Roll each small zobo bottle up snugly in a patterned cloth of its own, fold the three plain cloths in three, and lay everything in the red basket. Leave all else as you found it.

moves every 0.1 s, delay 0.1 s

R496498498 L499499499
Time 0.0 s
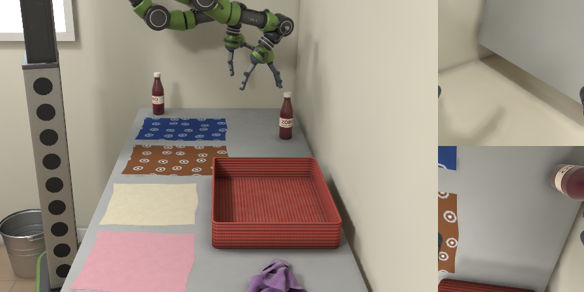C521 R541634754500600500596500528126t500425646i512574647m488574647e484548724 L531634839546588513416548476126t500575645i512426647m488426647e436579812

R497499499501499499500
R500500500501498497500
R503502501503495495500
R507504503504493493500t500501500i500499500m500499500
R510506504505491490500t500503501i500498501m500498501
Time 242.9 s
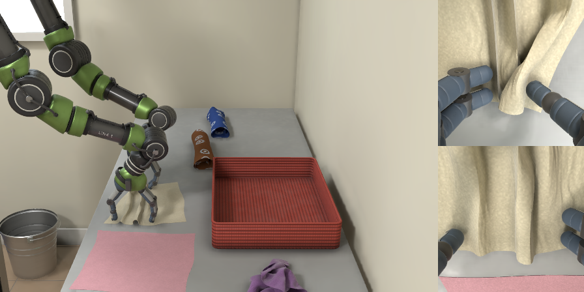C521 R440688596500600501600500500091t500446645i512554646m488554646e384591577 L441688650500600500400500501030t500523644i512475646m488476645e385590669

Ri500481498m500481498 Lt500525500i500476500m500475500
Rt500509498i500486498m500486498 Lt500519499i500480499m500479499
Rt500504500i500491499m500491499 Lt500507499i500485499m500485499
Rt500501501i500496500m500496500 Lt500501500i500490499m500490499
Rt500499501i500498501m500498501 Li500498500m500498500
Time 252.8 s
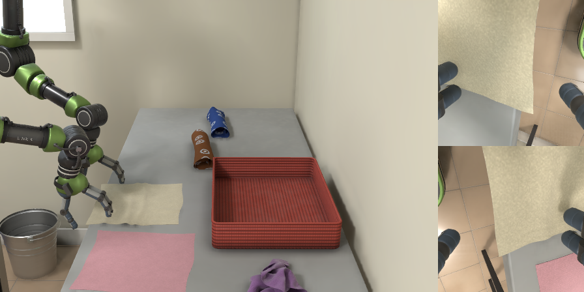C521 R410690596542591500591458499094t500443646i512555647m488554647e334595558 L410690650542591500409542501092t500554645i512444647m488446647e334595688

R487507500500500491500t500505500i500495500 L487507500499500490500i500505500
R491505500500500494500t500502500i500499500m500499500 L491505500t500497500i500501500
Rt500508500i500493500m500494500 L495503500t500492500i500505500m500506500
Rt500502500i500499500m500499500 L498502501500501499500t500499500i500502500m500501500
Rt500506500i500495500m500495500 Lt500502500
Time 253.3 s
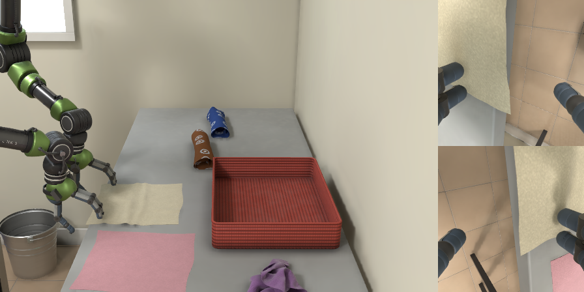C521 R405692596552585499585448499083t500449646i512550647m488550647e330593552 L405692650552585500415552500081t500548645i512449647m488452647e330593694

Rt500498500i500502500m500501500 L500500500m500498500
hold
Rt500499500i500501500m500500499 L499499500500500499500t500499500m500501500
R499500500500500498500i500499500m500499500 L498500500500500498500t500495500i500503500m500503500
R498500500500500496500t500503500i500497500m500497500 L496500500500500496500t500498500i500502500
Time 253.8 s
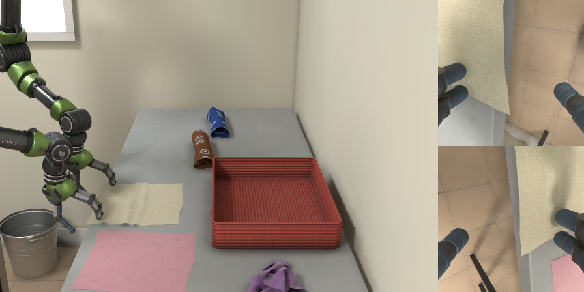C521 R405692596553585500585447499080t500451646i512548647m488548647e330593552 L405692650553585500415553501081t500550645i512451647m488452647e330593694

R498501500500500493500t500506500i500495500m500495500 L496501500500500494500t500496500i500504500m500504500
R498502500500500492500t500502500i500498500m500497500 L495502500500500492500t500488499i500510500m500510500
R498504500500500491500t500504500i500497500m500496500 L496503500500500491500t500496500i500505500m500504500
R498504500500500491500t500512499i500490500m500490500 L496504500500500491500t500491500i500507500m500507500
R498505500500500490500t500505500i500495500m500495500 L498505500500500491500t500500501i500502500m500501500
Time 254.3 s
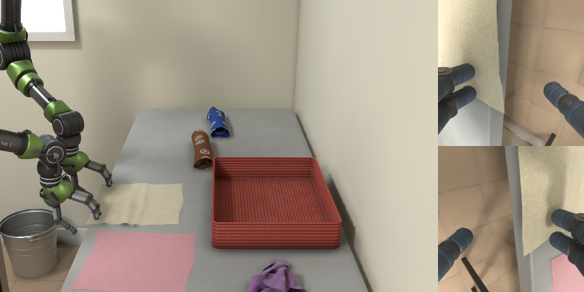C521 R405693596560580499580439499070t500456646i512544647m488543646e329592549 L404693650561579500421561501063t500540645i512459647m488460647e329592697

R499505500500500491500t500505500i500495500m500495500 L499506500500500491500t500497500i500503500m500503500
R501506500500499491500t500504500i500497500m500497500 L501506500500500491500t500498500i500502500m500502500
R503506501500499492500t500509498i500494499m500494499 L502506500499500492500t500492498i500506499m500506499
R502504500500500494500t500502500i500495500m500497500 L502504500499500494500t500497500i500505500m500504500
R500501500500500495500t500507499i500494499m500493499 L502501500500500496500t500492498i500507499m500507499
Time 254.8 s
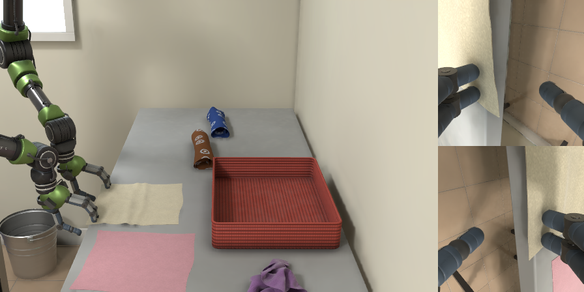C521 R405695596570572500572430500051t500468645i512536646m488535646e331592546 L404695650570572500428570501053t500534645i512464646m488464646e330592701

Rt500500501i500498500m500498500 L501500500500500497500t500499500i500502500m500502500
R498499500500500497500t500504500i500497500m500497500 L501499500500500497500t500497500i500503500m500503500
R498499500500500497500t500511498i500490499m500490499 L500499500500500497500t500490498i500509499m500509499
R498498500t500503500i500495500m500496500 L500498500500500497500t500497501i500505500m500505500
R499498500500500498500i500496501m500496501 L500498501t500499501i500504500m500504500
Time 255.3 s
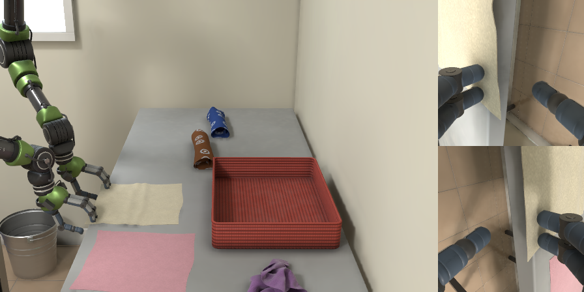C521 R405695596574568500568426500039t500475644i512531646m488531646e332592545 L405695650573568500432573500040t500526644i512469646m488468646e331592702

R499498499t500499502i500496501m500496501 Lt500500502i500504501m500504501
R500498500t500501501i500495500 L500498500
R500497500t500504501i500494500m500495500 L500497500t500496500i500505500m500505500
R501497500t500504500i500494500m500494500 L501497500t500496500i500506500m500506500
R501497500t500505500i500494500m500494500 L501497500t500495500i500506500m500506500
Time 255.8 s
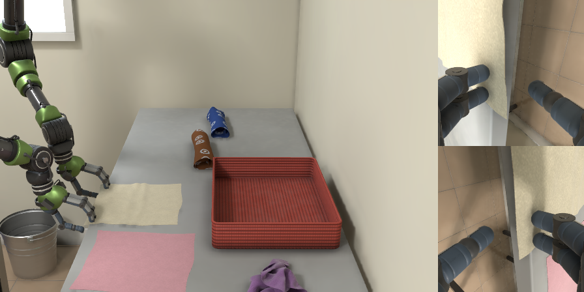C521 R405694596574567500567426500034t500476646i512526647m488527647e332591543 L405694650574567500433574500035t500524646i512473647m488472647e331592703

R501497500i500494500m500494500 L501497500i500506500m500506500
R501497500t500505499i500493499m500494499 L501497500t500495500i500506500m500506500
R502497500t500504500i500493499m500493499 L502497500i500507499m500506499
R502497500t500505500i500493499m500494499 L502497500t500495500i500507499m500506499
R502496500i500494500m500495500 L502496500i500507499m500506499
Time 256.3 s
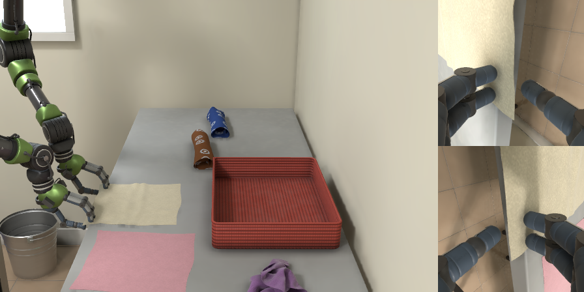C521 R405693596574567500567426500021t500482645i512520647m488521647e331591543 L405693650574567500433574500022t500518646i512479647m488478647e330591703

R502496500t500505500i500494500m500495500 L502496500t500495500m500505500
R503495500i500494500m500495500 L503495500i500505500m500505500
R503495500t500505500i500494500m500495500 L503495500t500495500i500505500m500504500
R503495500t500505500i500494499m500495500 L503495500t500495500i500505500m500505500
R502495500t500505500i500494499m500495500 L503495500t500495500i500505500m500505500
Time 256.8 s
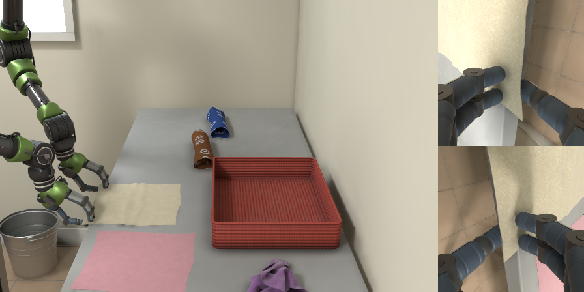C521 R407691596574567500567426500006t500489646i512512647m488513647e330591543 L407691650574567500433574500008t500511646i512487647m488486646e329591702

R502496500t500505500i500494500m500495500 L502496500t500495500i500505500m500505500
R501497500t500505500i500495500m500495500 L501497500t500495500i500505500m500505500
Rt500505500i500495500m500494500 L500498500t500495500i500506500m500505500
R500498500t500506499i500494499m500494499 L500498500t500494500i500506500m500505500
Rt500503499i500493499m500493499 Lt500499499i500507499m500506500
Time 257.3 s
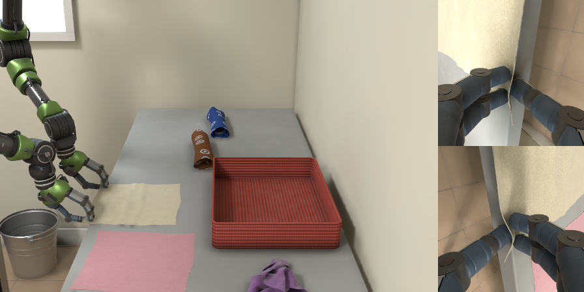C521 R407690596574567500567426500000t500493647i512507648m488508648e330591543 L407690650574567500433574500000t500507647i512491648m488492647e329591702

Rt500508496i500494497m500494497 Li500504498m500506499
Rt500510496i500493497m500492497 Lt500492496i500507497m500504498
Lt500488495i500508496m500505497
Rt500510496i500493497m500492497 Lt500488496
Rt500511495i500492496m500491496
Rt500512495i500491496 Lt500489496i500509497
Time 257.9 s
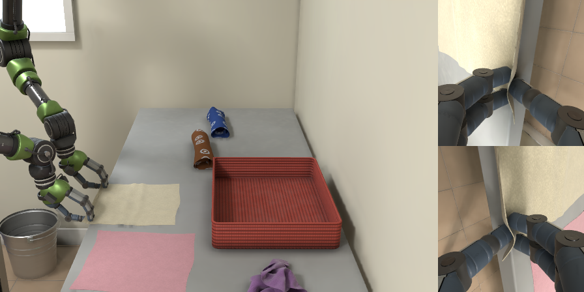C521 R407689596574567500567426500000t500494647i512506648m488507648e329591543 L407689650574567500433574500000t500506646i512493648m488494647e329591703

Rt500512494m500490496 Lt500489495m500507497
Rt500513494i500490496m500489496 Lt500488494i500510496m500508496
R500498500t500514493i500489495m500489495 L500498500t500487494i500511496m500509496
R499494499m500488495 L499495500t500486493i500512495m500510496
R498488499500500501500t500515492i500488494m500487494 L498489501t500491496i500508497m500506498
R496482499500500502500t500516492i500487494 L497482501500500501500
R496477499m500486494 L496477501500500502500
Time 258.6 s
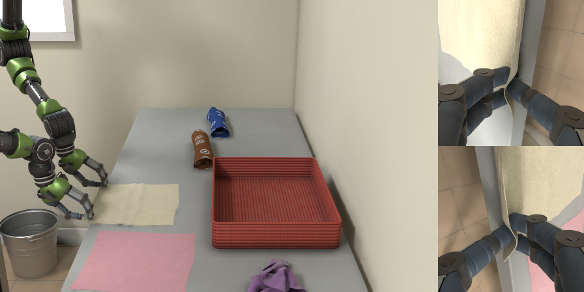C521 R407687596574567500567426500000t500495646i512505647m488507648e329591543 L407687650574567499433574500000t500505646i512493648m488493647e328591703

R496474499500500502500t500517491i500486493 L496474501501500503500t500490495i500509496m500507497
R497473499500500503500t500518490m500485493 L496473501501500503500t500489495m500508497
R497472499500500503500i500485493 L497472501501500503500i500510496
R498472500500500503500t500519490m500484493 L498472501500500503500t500488494m500509496
R498472500500500503500t500520489i500484492m500483492 L499472501500500504500t500487493i500511495
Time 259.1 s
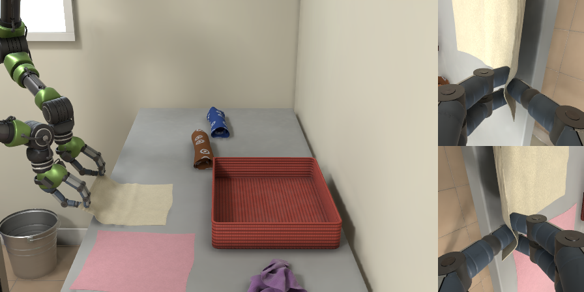C521 R406677596571570500570429499000t500495646i512505647m488507647e325589540 L405677650572570500430572501000t500505646i512493648m488494647e325589707

R499472499500500504500i500483492 L499472501500500504500t500486493i500512495m500510496
R500472499500500504500t500521488i500483491m500482491 L499472500500500504500t500485492m500511495
R500472499500500504500t500522487i500482491 L500472500500500504500i500513494
R500472499500500504500t500523487m500481491 L500472501500500504500t500484492i500514494m500512495
R500474499500500504500t500523486i500481490m500480490 L500474501500500504500t500483491i500514493m500513494
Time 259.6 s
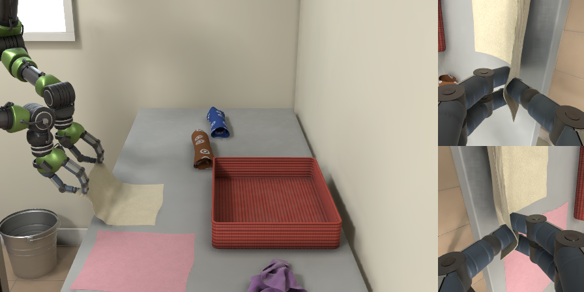C521 R405666596568574500574432499000t500496646i512505647m488507647e322587539 L405666650568574499426568500000t500504646i512493648m488494647e322587707

R500478499500500504500t500524486 L500478501501500504500t500482491i500515493
R500483499t500525485i500480489m500479489 L500484501t500482490m500514494
L500490501t500481489i500516492m500514493
R500495499499500501500t500526484i500479489m500478489 Lt500480489i500517492m500515493
Rt500526483i500478488m500477488 Lt500480488
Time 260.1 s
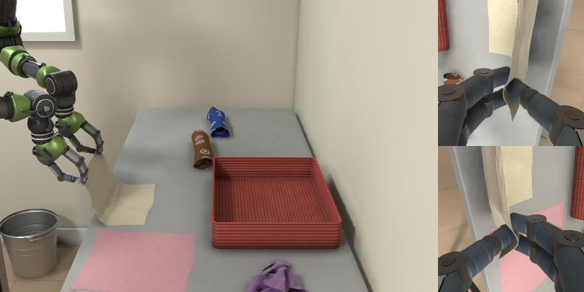C521 R405659596565576500576435499000t500496646i512505647m488506647e320587539 L405659650565576500424565501000t500504646i512494647m488494647e320587707

Rt500527483 Lt500479488i500518491m500516492
Rt500528482i500477487m500476487 L500500501t500478487m500517492
Li500519491
Lt500477486i500520490m500518491
R500501499 Lt500476486
R499503499 L499503501t500476485i500521489m500519490
R498506499 L497506501t500475484
R495511499 L495511501500500501500i500522489m500520490
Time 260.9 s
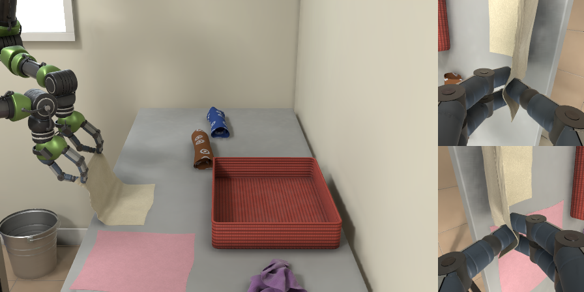C521 R405659596564577500577436500000t500496645i512504647m488506647e320587540 L405659650565576500424565501000t500503646i512494647m488495647e320587707

R494515499500500501500 L494515501t500474483i500522488m500520489
R493521499500500502500 L493521501500500502500i500523488m500521489
R493524499500500503500 L493524501500500503500t500473482m500521488
R496525499500500506500 L496525501500500506500t500472482i500524487m500522488
R501522499500500508500 L501522501500500508500
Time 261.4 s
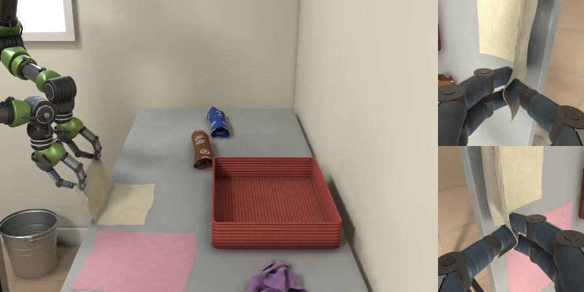C521 R403665596563578500578437499000t500496645i512504647m488506647e321587539 L403665650563577500423563501000t500503645i512494647m488495647e321587707

R505518499500500509500 L506518501500500509500
R508514499500500510500 L508514501500500510500
R509511499500500510500 L509511501501500510500t500473482
R511508499500500511500 L510509501501500511500
R511508499500500511500 L511508501501500511500
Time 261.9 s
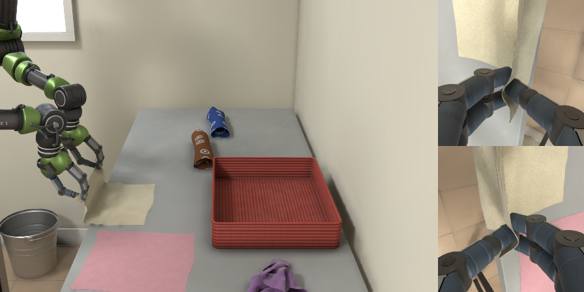C521 R405672596554584500584446499000t500496645i512504647m488506647e323590547 L404672650554584499416554501000t500503645i512494647m488495647e323590699

R511508499500500511500 L511508501500500511500
R511508499500500510500 L511508501500500511500
R512508499500500510500 L512508501500500510500
R512509499500500510500 L512508501500500510500
R513509499500500511500 L512508501501500511500
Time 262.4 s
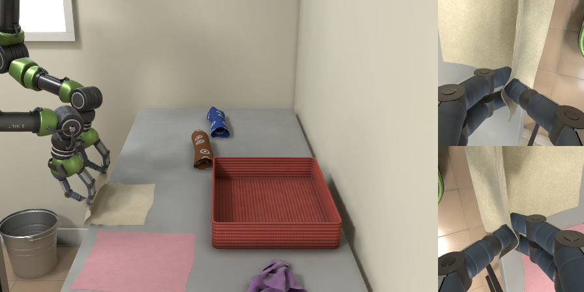C521 R409675596541591500591459499000t500496645i512504647m488506647e329593556 L409675650541591499409541501000t500502645i512494647m488495647e330594691

R513508499500500511500 L513508501501500511500
R513508499500500511500 L513508501501499511500
R512508499499500510500 L513509501500500510500
R512509499499500510500 L512509501500500510500
R512509499499500510500 L512509501500500510500
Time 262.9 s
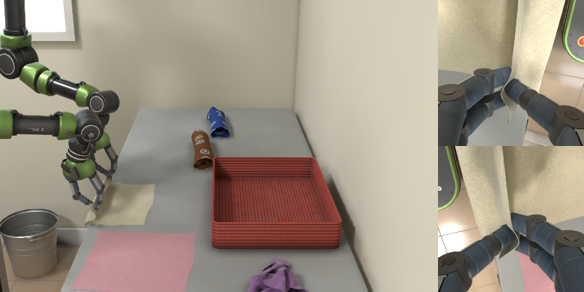C521 R413679596527596501596473499000t500496645i512504647m488506647e339596563 L413679650527596500404527501000t500502645i512494647m488495647e339596684

R512509499500500511500 L512509501501500511500
R512510499500500511500 L512509501501500511500
R511510499500500511500 L511510501501500511500
R510510499500500509500 L510510501500500509500
R509508499500500508500 L509509500500500508500
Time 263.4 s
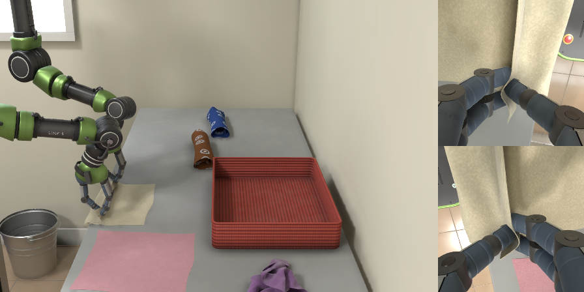C521 R418683596513599500599487500000t500496645i512504647m488506647e351597568 L418683650513599500401513501000t500502645i512494647m488495647e351597678

R507507499500500507500 L507507501500500507500
R505505499500500505500 L504505501
L502503501500500503500
L501501501
hold
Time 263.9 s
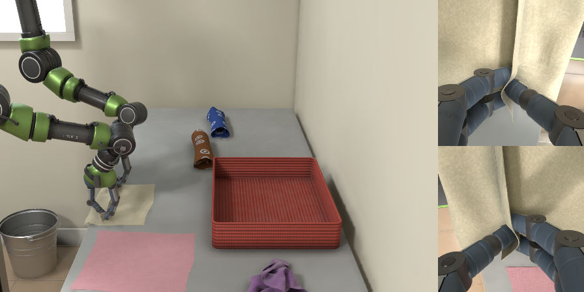C521 R421686596504600501600496500000t500496645i512504647m488506647e360597571 L420686650504600500400504501000t500502645i512494647m488495647e360597676

hold
R501500499 L501500501
R503500499t500522486i500482490m500481490 L503500501t500480487i500519490m500517491
R505500499t500505495i500497496m500495496 L504500501t500497496i500505496m500504496
R505500499t500497499i500502499m500500499 L505500501t500505500i500499499m500499499
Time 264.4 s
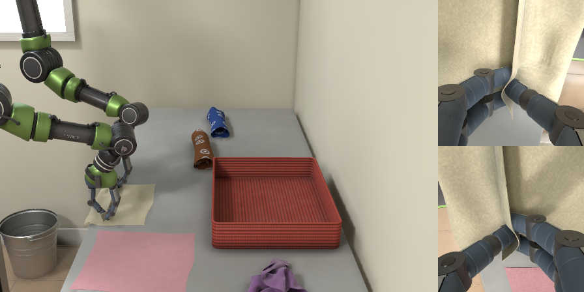C521 R421686596504600501600496499000t500496645i512504647m488506647e360597571 L421686650504600500400504501000t500502645i512494647m488495647e361596675

R505500499t500487501i500512500m500510500 L505500501501500500500t500515501i500490500m500489500
R505500499t500491502i500507501m500506501 L505500501t500510502i500494501m500494501
R506500500t500486501i500512500m500511500 L506500500t500514501i500488500m500488501
R506500500t500496500i500504500m500504500 L505500500t500504500i500495500m500495500
R506499500t500494500i500507500m500507500 L505500500t500506500i500493500m500493500
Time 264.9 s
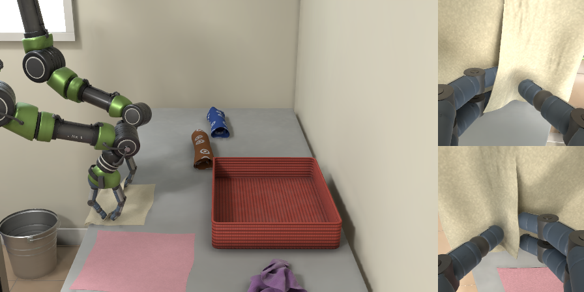C521 R423686596504600501600496499015t500483646i512515646m488515647e363596571 L423686650504600500400504501016t500518646i512485647m488485647e363596675

R505499500i500504500m500504500 L505499500
R505499500t500494500i500506500m500506500 L506499500t500505500i500494500m500494500
R505500500t500497500i500503500m500503500 L506499500i500497500m500496500
R506500500t500495500i500505500m500506500 L506499500t500505500i500495500m500495500
R506500500m500504500 L506500500
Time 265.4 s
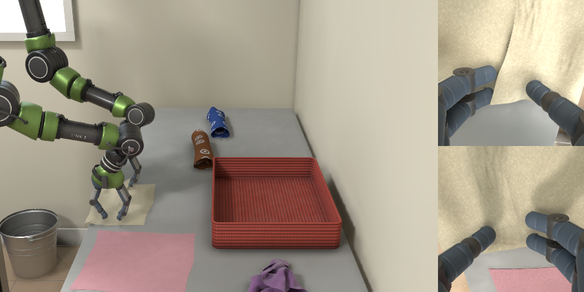C521 R426686596504600501600496500028t500477646i512522647m488522647e365596572 L426686650504600500400504501028t500523646i512478647m488478647e365596674

R506499500t500495500i500506500m500506500 L506500500t500505500i500494500m500495500
R506499500i500503500m500503500 L506500499i500497500
R506499500t500495500i500505500m500505500 L506499499t500505500i500495500m500495500
R506500500m500503500 L506499500
R507500500t500495500i500506500m500505500 L506499500t500505500i500494500m500495500
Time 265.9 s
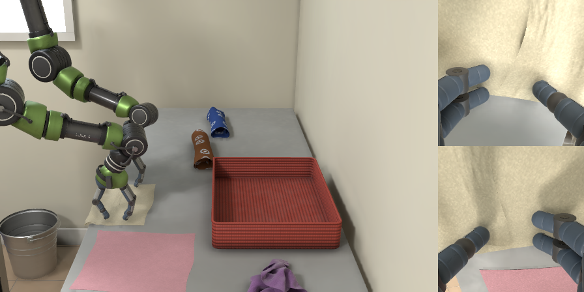C521 R429686596504600500600496500041t500470646i512528647m488528647e368596573 L429686650504600500400504501041t500530646i512472647m488472647e368595673

R507500500t500497500i500503500 L506500500i500497500
R506500500t500495500i500505500m500506500 L507500500t500505500i500495500m500495500
R506499500m500504500 L507500500
R507499500t500494500i500506500m500506500 L507499500t500505500i500494500m500494500
R507499500m500504500 L506499500m500496500
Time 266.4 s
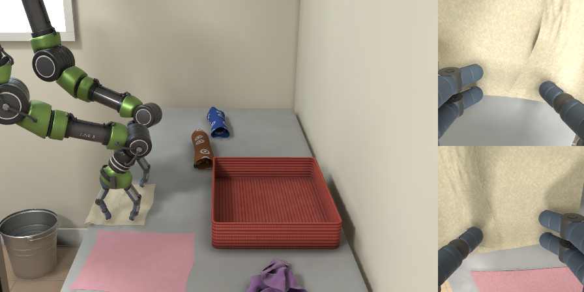C521 R432686596504600500600496500053t500464646i512534647m488535647e371595574 L432686650504600500400504501053t500536646i512466647m488466647e371595672

L504500500
hold
hold
hold
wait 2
R497494500 L497493500
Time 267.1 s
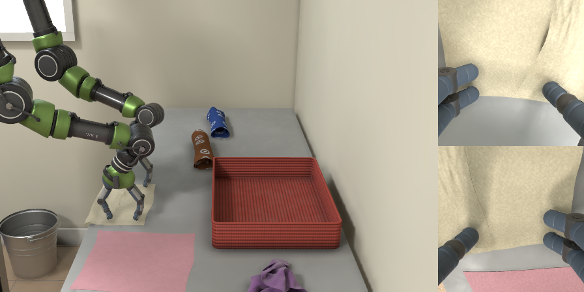C521 R433686596504600501600496500060t500461646i512538647m488538647e373594574 L433687650504600500400504501059t500539646i512462647m488463647e373594672

R493488500i500501500m500501500 L493487500t500501500i500499500m500499500
R481484500500500497500 L481484500500500497500
R469485500500500494500t500499500 L469485500500500493500t500502500m500498500
R461488500500500490500i500501500m500501500 L461489501500500489500i500499500
R458492500500500487500 L459492501500500487500
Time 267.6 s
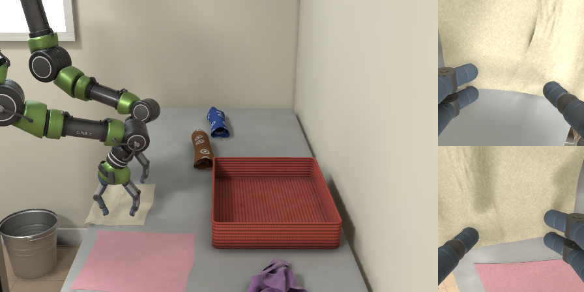C521 R429683596506600501600494500061t500461646i512538647m488538647e365596572 L429683650506600501400506501061t500539646i512461647m488462647e365596674

R461495500500500485500t500499500i500501500m500501500 L462495501499500485500i500499500
R465497501500500484500i500501500m500501500 L466497500499500484500t500501500i500499500m500499500
R470498501500500484500 L470499500499500484500
R474500500500500484500i500501500m500501500 L474500501500500484500
R477503500500500484500 L477503501500500484500
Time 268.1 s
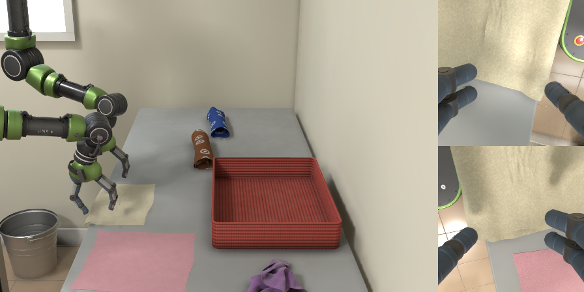C521 R415680596526597500597474500062t500460646i512539646m488539647e342596564 L415681650526596500404526501063t500541646i512461647m488461647e342596682

R479507500500500484500t500499500i500501500m500501500 L479506501500500484500t500501500i500499500m500499500
R481510500500500484500m500501500 L480510500499500484500
R484513500500500484500 L482513500499500484500
R486517500500500484500 L485517500499500484500
R489519500500500485500t500499500i500501500m500501500 L488519501499500485500i500499500m500499500
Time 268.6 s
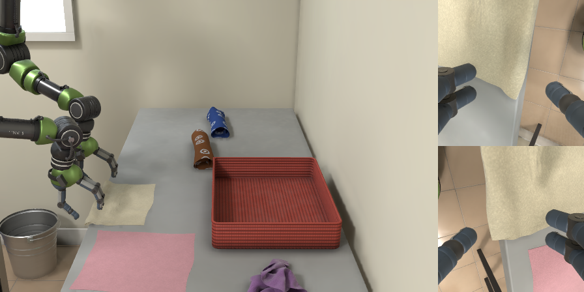C521 R407683596546589500589454499064t500459646i512540646m488540647e329593554 L407683650547588500412547500065t500542646i512460647m488460647e329593692

R492518500501500487500 L492518500499501487500
R495515500501500490500 L495515501500501490500
R497509500501500493500 L498509500
L499505500500500497500
L499502500
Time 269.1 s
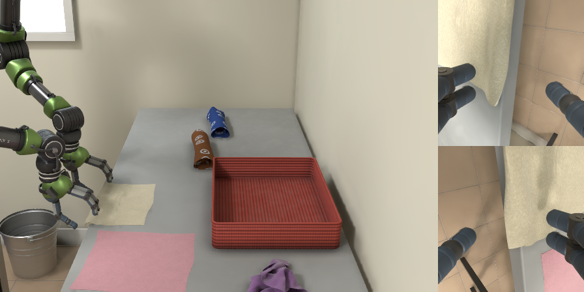C521 R405689596561579500579439499065t500458646i512541646m488541647e328592548 L405689650561579500421561501065t500542646i512459647m488459647e327592698

hold
hold
R500500500
hold
hold
R500501500
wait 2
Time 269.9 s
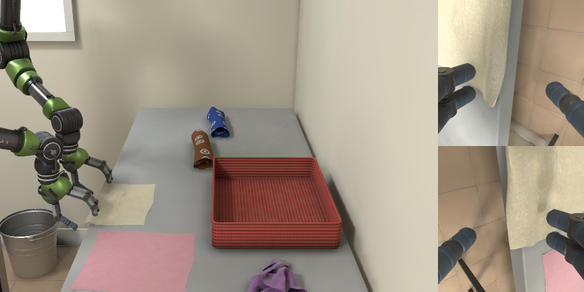C521 R405690596562579500579438499065t500458646i512541646m488541647e328591547 L404690650562579500421562501065t500542646i512459647m488459647e327592699

hold
R499503500499500499500 L500502500500500499500
R498505500499500498500 L500506500500500498500m500501500
R497508500500500497500 L500509500500500496500
R497509500500500496500t500501500i500499500m500499500 L500510500500500495500t500499500i500501500
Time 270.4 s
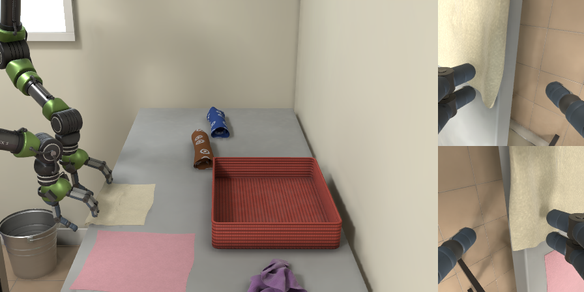C521 R404691596563578500578437499065t500458646i512541646m488541647e328592547 L404691650562578500422562501065t500542646i512459647m488459647e328592699

R498509500500500495500t500504499i500497500m500497500 L499509500500500495500t500496500i500503500m500503500
R498509500500500495500t500503500 L499508500500500495500t500497500
R500507500500500495500t500507499i500494500m500494500 L500507500500500495500t500493499i500505499m500505499
R501506500500500495500t500502500i500497500m500497500 L501506500500500495500t500498500i500503500m500503500
R502504500500500495500t500505500i500496500m500496500 L502505500500500496500t500495499i500504500m500504500
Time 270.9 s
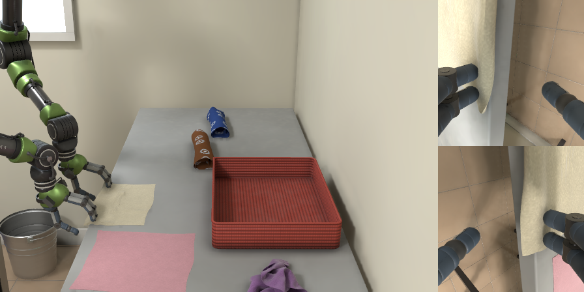C521 R404694596568574500574432499056t500463645i512537646m488537647e330592546 L405694650568573500427568501056t500537645i512463646m488463646e329592700

R502503500500500496500t500502500 L503503500500500496500t500498500
R502502500500499497500t500504500i500497500m500496500 L502502500500500497500t500495500i500503500m500503500
R501501500500500497500i500497500 L500501500500500497500t500498500i500503500
R501500500500500497500t500505499i500496499m500496499 L499500500500500497500t500495500i500504500m500504500
R501499500500500497500t500512497i500490498m500489498 L499499500500500497500t500488497i500511498m500511498
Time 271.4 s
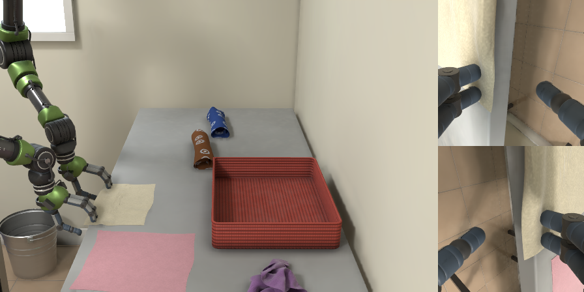C521 R405695596572570500570428499050t500467645i512534647m488535647e331592545 L405695650572570500430572501050t500532645i512465646m488465646e330592700

R500499500500500497500t500502500i500495500m500495500 L499499500500500497500t500498500i500505500m500505500
R500498500t500502501i500496501m500496501 L498499501500500497500t500499501i500505501m500504501
R499498499500500498500i500497501m500496501 L498499501i500504501m500504501
Rt500503501i500496500m500495500 L498498501t500497501i500505500
R500498499i500495500m500494500 L499497501t500497500i500506499m500506499
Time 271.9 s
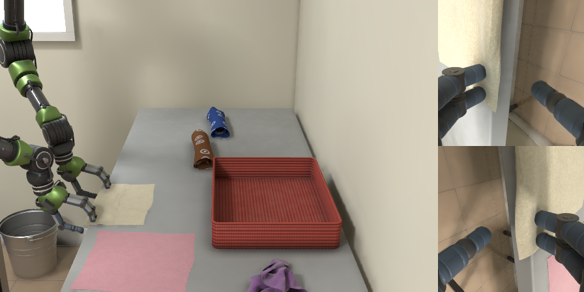C521 R405694596574567500567426499039t500473645i512529647m488530647e331592544 L405694650575567500433575500041t500528645i512470647m488469647e331592702

R501497500t500504500i500495500m500494500 L500497501t500495500i500506500m500506500
R501497500t500503500i500495500m500494500 L501497500i500506500m500505500
R501497500t500505500i500495500m500494500 L501497500t500495500i500505500m500505500
R501497500i500495500m500494499 L501497500i500506500m500506500
R501497500t500505500i500495500m500493499 L501497500t500495500i500506500m500506500
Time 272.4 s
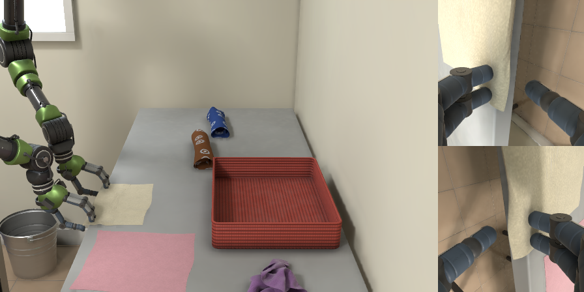C521 R405693596575567500567425499028t500479645i512523647m488524647e331591543 L405693650575567500433575501028t500521646i512476647m488476647e330591703

R502497500i500494500m500494499 L502497500i500506500m500506500
R502496500t500505500i500494500m500494500 L502497500t500495500i500507499m500506499
R502496500i500494500m500495500 L502496500i500507499m500506499
R502496500t500505500i500494500m500495500 L502496500t500495500i500507499m500506499
R503496500i500494500m500494500 L503496500i500506500m500505500
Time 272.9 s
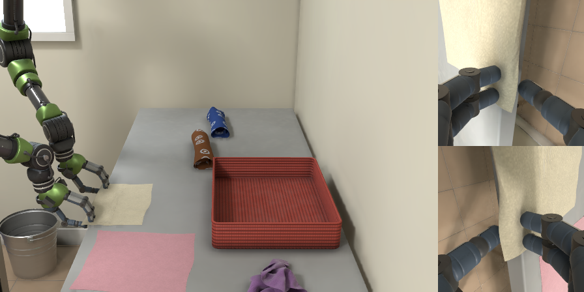C521 R406692596575567500567425499015t500485645i512516647m488517647e330591543 L406692650575567500433575501015t500515646i512483647m488483647e330591703

R503495500t500505500i500494500m500494500 L503495500t500495500i500505500m500505500
R503495500t500505500i500493499m500494500 L503495500t500495500i500505500m500504500
R502495500t500505500i500493499m500494499 L503495500t500495500i500506500m500505500
R502496500t500505500i500494500m500494500 L502496500t500495500i500506500m500505500
R501497500t500505500i500495500m500495500 L501497500t500495500i500506500m500505500
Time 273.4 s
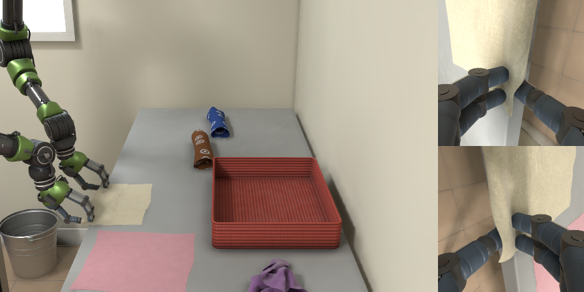C521 R407690596574567500567426499000t500492646i512508647m488509647e329591544 L407690650575567500433575501002t500508646i512490647m488489647e329591702

R500498500t500506500i500494500m500495500 L500498500t500494500i500507499m500505500
R500498500t500503499i500493499m500493499 Lt500499499i500509498m500506499
Rt500502499m500492499 L500499499i500506498m500507499
Rt500510496i500491496m500492497 Li500504498m500507499
Rt500512495m500493496 Lm500507499
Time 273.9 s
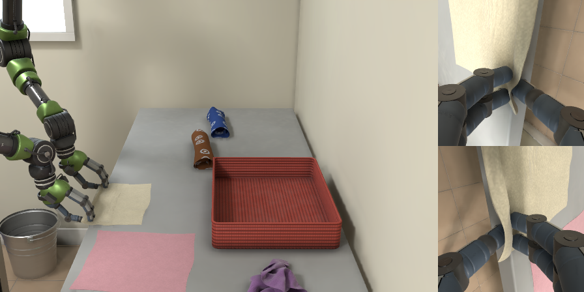C521 R407689596575567500567425499000t500491647i512506649m488506648e329591543 L407689650575567500433575500000t500509647i512493648m488494647e329591703

Rt500513495i500491496m500493496 L500500500t500487494i500511495m500508496
Rt500511495i500492496 Lt500477488i500519491m500516491
Rm500493497 Lt500470481i500525486m500522486
Lt500473483m500522487
Rt500510496 Lt500475485i500522488m500521489
Lt500479488i500518491m500518491
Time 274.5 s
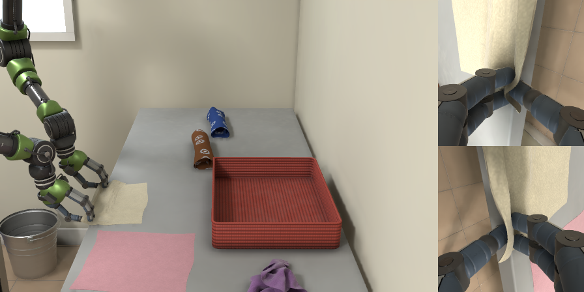C521 R407689596575567500567425499000t500492647i512506648m488507648e329591543 L407689650575567500433575500000t500506645i512496647m488495647e329591703

R499500500 L499500501t500483491i500515493m500515493
R497498500500500501500 L498499501500500502500t500487494i500512495m500511495
R495496500500500503500 L496497501500500503500
R492494500500500505500t500511496 L493494501500500505500t500486493i500513494m500512494
R489492500500500506500t500512495i500490496m500492496 L491492501500500506500t500485493m500513494
R487491500500500507500m500491496 L489490500500500507500t500484492i500514493
